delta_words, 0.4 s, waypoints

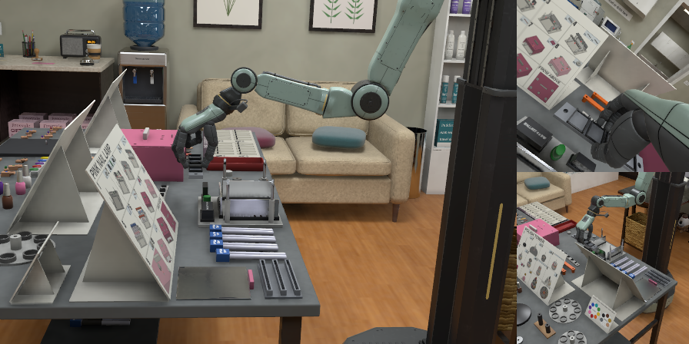R -157 445 1647, -3 100 0, -99 -3 -12, 33, tips 20 31 148, 31 83 150, 8 82 150, -14 51 68. Base. Camera 577, 1 27 96, 100 -4 0

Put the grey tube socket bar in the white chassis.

R right 70 up 35 near 45 ccw 2 tipright 1 close 15t502513497i499494499m500493498r500500500 B500500500
